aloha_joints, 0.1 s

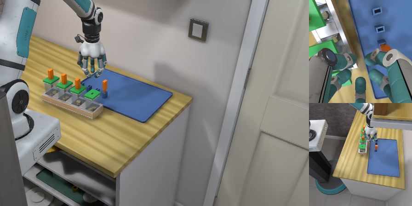R joints -2 26 104 0 49 78, 585 21 157, 0 0 -100, 24 -97 0, 30, tips 0 -23 147, 22 -7 146, 13 18 146, -13 18 146, -22 -7 146. Torso joints 739. Base. Camera -540 -638 894, 79 26 -56, 36 -93 8
[-0.036, 0.462, 1.823, 0.006, 0.854, 1.365, 0.19, 0.000, -0.023, 0.147, 0.022, -0.007, 0.146, 0.013, 0.018, 0.146, -0.013, 0.018, 0.146, -0.022, -0.007, 0.146, 0.739, 0.000, 0.000, 0.000]

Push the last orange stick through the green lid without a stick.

[-0.013, 0.537, 1.737, 0.005, 0.866, 1.195, 0.19, 0.000, -0.023, 0.147, 0.023, -0.007, 0.146, 0.013, 0.019, 0.146, -0.013, 0.018, 0.146, -0.022, -0.007, 0.146, 0.739, 0.000, 0.000, 0.000]
